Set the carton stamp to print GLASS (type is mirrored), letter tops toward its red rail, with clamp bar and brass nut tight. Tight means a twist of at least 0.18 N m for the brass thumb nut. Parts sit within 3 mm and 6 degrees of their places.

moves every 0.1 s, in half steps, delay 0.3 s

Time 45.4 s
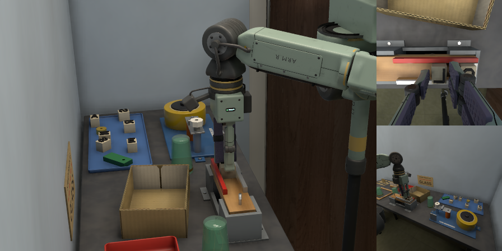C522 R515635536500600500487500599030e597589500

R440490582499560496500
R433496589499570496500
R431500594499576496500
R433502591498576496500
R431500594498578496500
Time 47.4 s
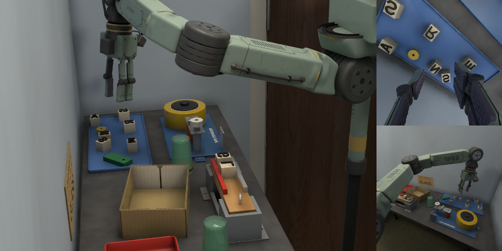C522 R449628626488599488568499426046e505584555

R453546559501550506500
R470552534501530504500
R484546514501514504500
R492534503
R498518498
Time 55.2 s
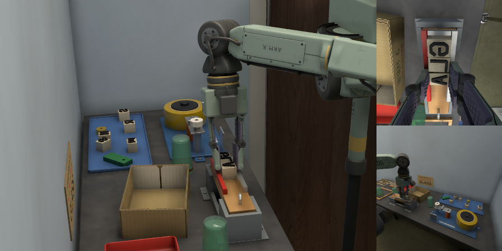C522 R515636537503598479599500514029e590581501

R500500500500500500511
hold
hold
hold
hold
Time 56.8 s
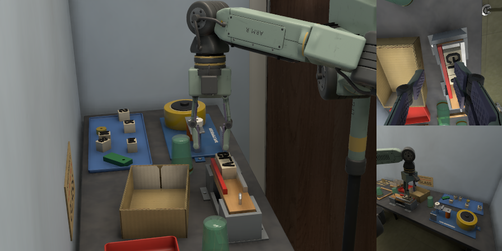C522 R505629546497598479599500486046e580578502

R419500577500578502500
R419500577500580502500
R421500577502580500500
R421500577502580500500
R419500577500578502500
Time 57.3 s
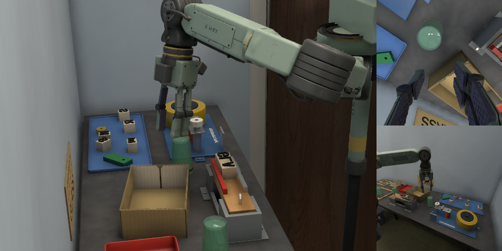C522 R486628564486598485571499429046e554582507

R419502577500580502500
R421504577502580502500
R421508575502578502500
R426518570500574502500
R434534563500566502500
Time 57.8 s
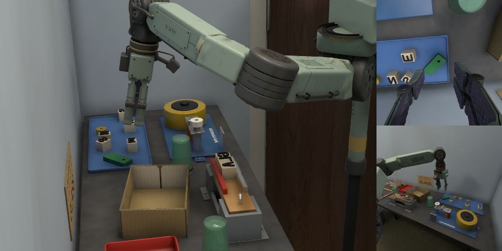C522 R463629587480598500497500400046e532588517

R450546547500550502500
R467552528502530502500
R484546514502514502500
R494532503500504502500
R500518500
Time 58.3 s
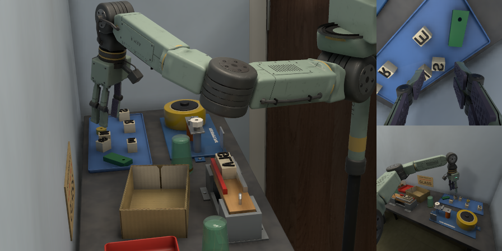C522 R446637604484598512443500418046e516596530

hold
hold
hold
hold
R500512500
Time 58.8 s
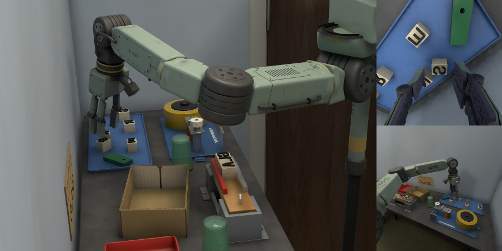C522 R445643604484598512440500420046e514600531

R500524500
R500534500
R500534500
R500528500
R500520500
hold
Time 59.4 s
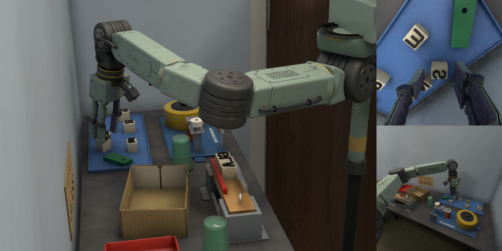C522 R445647605483598512440500420046e515602531

R500504500
hold
R500500500500500500476
hold
hold
hold
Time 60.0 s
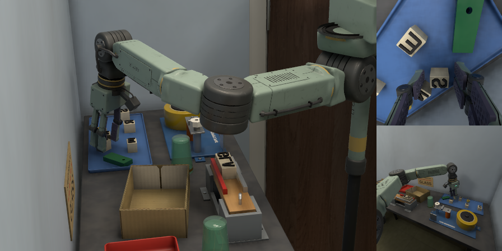C522 R445652605483598512440500420046e515605530

hold
hold
hold
hold
R500492500500500500490
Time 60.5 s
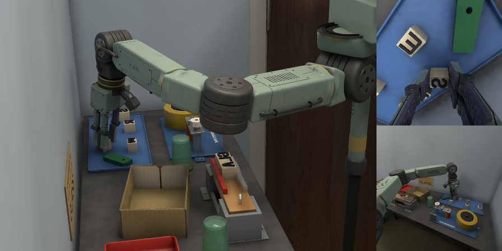C522 R445652605483598512440500420029e515605530

R500476500
R500458500
R500442500
R500444500
R500462500
R500480500
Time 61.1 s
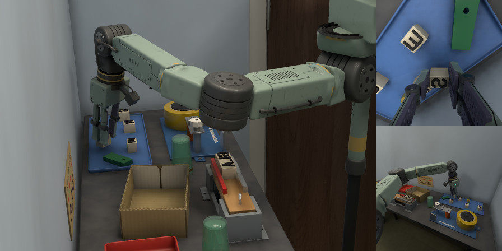C522 R445647605483598512440500420029e515602531

R500492500
hold
hold
R500488500500492500500
R502474498500480500500
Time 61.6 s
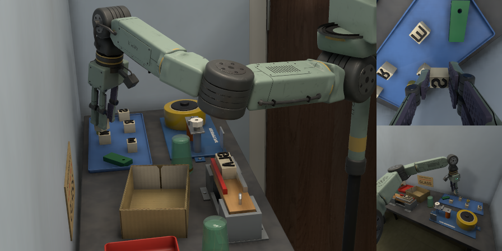C522 R445638604483598512440500420029e515597532

R505460493500462500500
R509454489500446500500
R514456482500436500500
R519460477500430500500
R526468470500426500500e515468494
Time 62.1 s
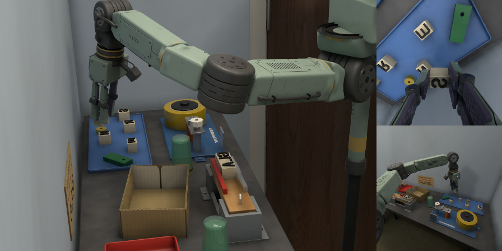C522 R445633604482598510453500412029e515594532

R530476464500424500500e519472489
R531484462500424500500
R533490461500426498500
R535496461500426498500
R535498459500424500500
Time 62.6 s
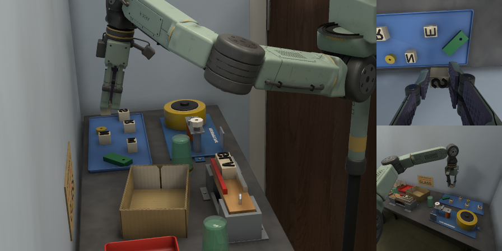C522 R451623597479598497516500401029e519584530

R535500459500426500500
R535500461500428498500
R535500461500426498500
R535500461500426500500
R535500461500426500500
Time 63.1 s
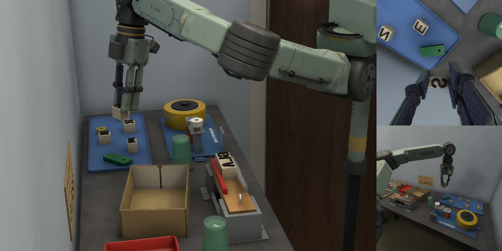C522 R460622586486598484575500434029e526577527

R535500461500426500500
R535500461500426500500
R537498461500424500500
R538498463500426498500
R536500463500424498500
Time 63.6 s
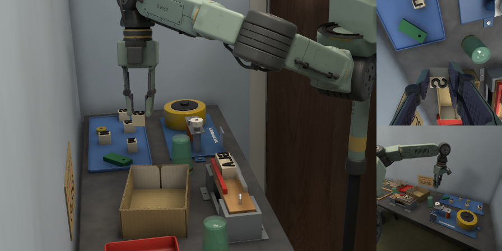C522 R470622576499598479600500497029e533572524

R534500463500426500500
R535500461500426500500e533510474
R537500461500426500500e534518469
R535500461500426498500
R536500463498426498500
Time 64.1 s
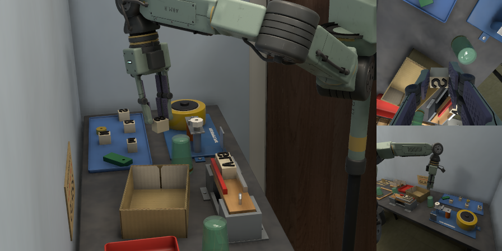C522 R480622566513598484579500562029e542567519

R534500465498426500500e545512474
R534500463500426500500e550518469
R533500461500426500500
R536500463500426498500e560504478
R536500463500426498500e557518476
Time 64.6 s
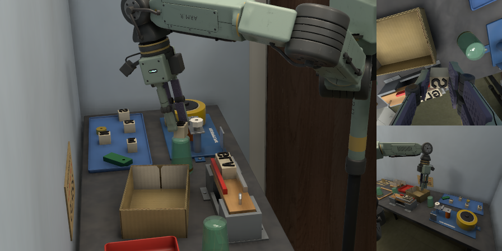C522 R489622556520598494527501596029e554570512

R533500461500426500500e564510482
R533500461500426500500e571498489
R534498463500426500500e569512485
R533500461500426498500e569514489
R533502461500426498500e572506497
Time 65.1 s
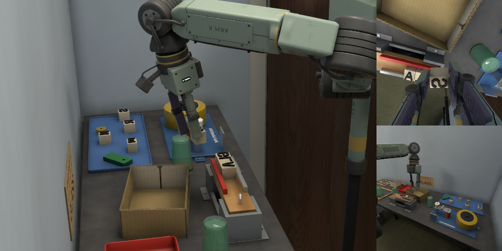C522 R499622545519598509453500588029e571572506

R534500463500426500500e570516495
R534500463500426500500e574514498
R533504461500430498500e572498509
R531510462500438498500e568504509
R530516466500452500500e554530499
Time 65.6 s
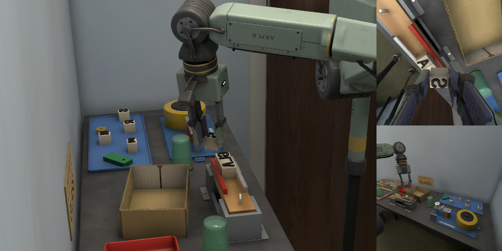C522 R508622535508598519407500537029e590575504

R523528473500466500500e542536495
R516536482500484500500e526526497
R507540491e514518496
R502538498e505516495
R500532500e501514496
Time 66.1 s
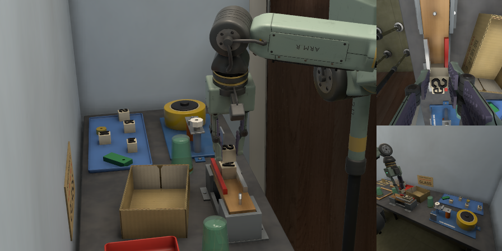C522 R516626526498598521401500487029e606580504

R500526502e502510498
R501518504500498500500e502508498
R501512504
hold
hold
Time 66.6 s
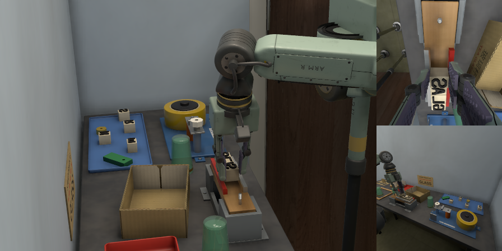C522 R517635525497598521401500486029e608584503

hold
R498500500500500500511
hold
R500500500
hold
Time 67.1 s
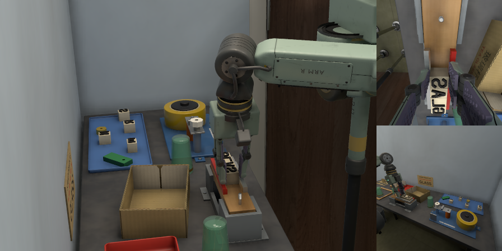C522 R517636525497598521401501485029e608585503

hold
hold
R500492500
R500480500
R495470509500500500506
R487466526498500500500
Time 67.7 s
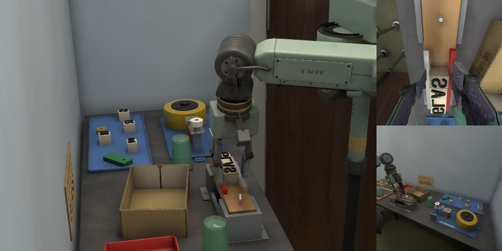C522 R517636525497598521401501485040e608584503

R474472552
R458484582496498499500e437482494
R447494602496498499500e412496487
R441498617494498499500e392500488
R439500621e378502496
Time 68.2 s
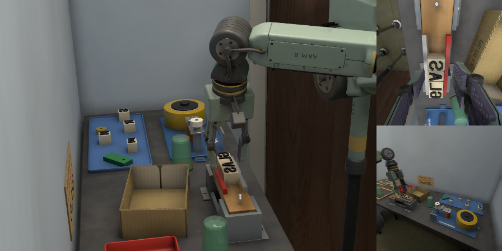C522 R515630529497598520401500484046e604579504

R437500621496498501500e374490510
R437500619496498501500e368494521
R437500623494496501500e363488536
R437500621496496501500e371478551
R437500621496498501500e367494560
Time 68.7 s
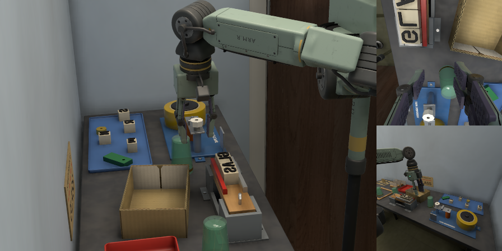C522 R498629561498599515402501483046e575578503

R437500621496498501500e368502572
R437502619496498501500e382494584
R437500621494498501500e394484599
R437500619494498501500
R435500621496496501500
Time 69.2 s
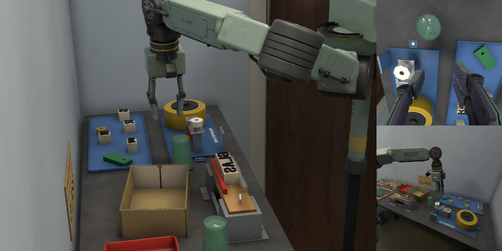C522 R484628590499599510402501481046e539575517

R437500617496496501500
R437502619496498501500
R437508617496498501500
R443522604496498501500
R453538587496498501500
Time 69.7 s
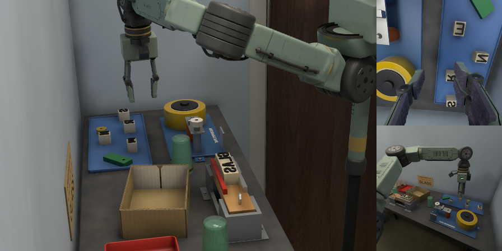C522 R465629626500600505402501478046e514572547

R464552561496498502500
R476556533
R486550514
R494534503e492524497
R498520500
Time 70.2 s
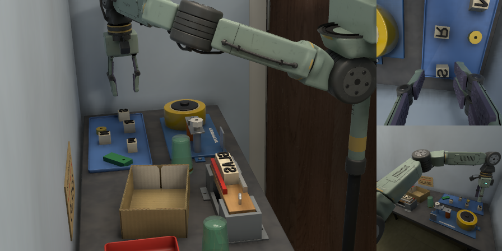C522 R453634651501600500403501477046e501577576

R500508498500500500500
hold
hold
hold
hold
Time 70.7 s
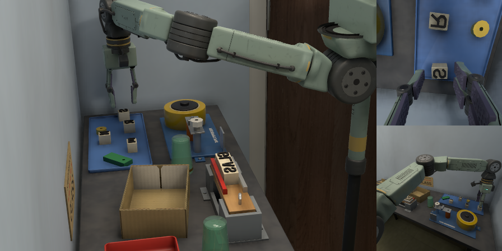C522 R451644654500600500403500476046e499582578

R500512500
R500524498
R500534498
R500536498
R500530500
R500520500
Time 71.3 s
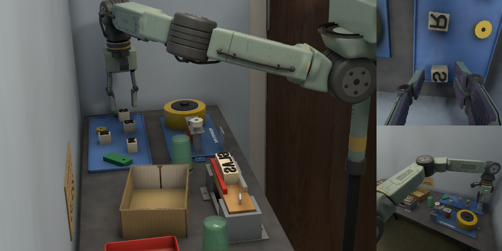C522 R451647654500600500403500476046e499583578

hold
R500504500
R500500500500500500476
R500500500
hold
